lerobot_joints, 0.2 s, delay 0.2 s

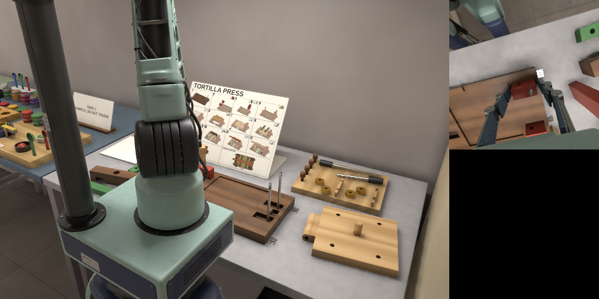R joints -47 27 -10 136 16 18 21, 290 200 905, 0 0 -100, -3 100 0, 70. Torso joints 431. Base. Camera -404 -411 1500, 75 49 -45, 55 -84 0
{"j1.pos": -46.7, "j2.pos": 27.5, "j3.pos": -10.0, "j4.pos": 136.0, "j5.pos": 15.8, "j6.pos": 17.6, "j7.pos": 20.8, "grip.pos": 51, "t1.pos": 430.7, "forward.pos": 0.0, "left.pos": 0.0, "turn_left.pos": 0.0}

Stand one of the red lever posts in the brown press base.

{"j1.pos": -49.6, "j2.pos": 22.7, "j3.pos": -13.4, "j4.pos": 134.7, "j5.pos": 13.1, "j6.pos": 23.8, "j7.pos": 23.3, "grip.pos": 51, "t1.pos": 430.8, "forward.pos": 0.0, "left.pos": 0.0, "turn_left.pos": 0.0}
